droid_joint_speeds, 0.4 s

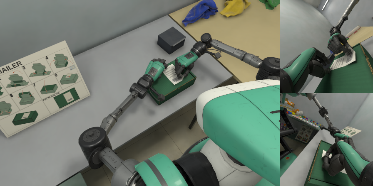R joints 67 49 -75 64 140 -82 -87, 480 -198 877, -25 39 -88, 0 91 40, 0, tips 19 39 107, 19 50 108, 7 45 63, -10 43 56, -22 41 51. L joints 67 23 -90 79 61 8 1, 558 -144 894, 38 -61 -69, -31 62 -72, 10, tips 12 -33 125, 21 -58 126, 4 -58 125, -12 -58 122, -28 -61 109. Torso joints 267. Base. Camera 14 300 1777, 45 -26 -85, -47 -88 2

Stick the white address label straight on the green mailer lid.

[0.00, -0.01, 0.00, -0.01, 0.00, -0.01, -0.01, 1.00, 0.000, 0.000, 0.000, 0.000, 0.000, 0.000, 0.000, 0.000, 0.000, 0.000, 0.000, 0.000, 0.000, 0.000, 0.000, 0.01, -0.03, -0.06, -0.07, -0.02, 0.07, 0.05, 0.92, 0.006, -0.006, 0.000, 0.000, 0.000, 0.000, 0.000, 0.000, 0.000, 0.000, 0.000, 0.000, 0.000, 0.000, 0.000, 0.000, 0.000, 0.000, 0.000]
